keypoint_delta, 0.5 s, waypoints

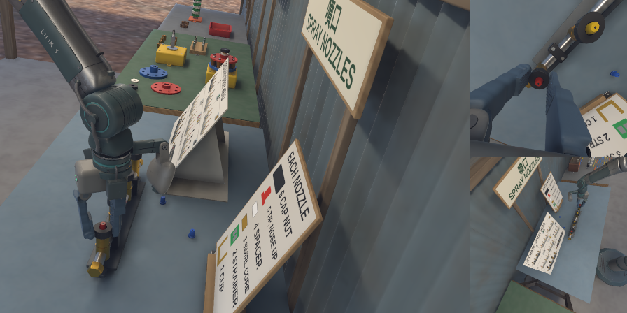R -153 543 629, 1 100 1, 89 -1 45, 32. Base. Camera 1460, 8 48 87, 99 -16 0

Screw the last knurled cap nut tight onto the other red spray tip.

R499500484515500545485500450 B500500500
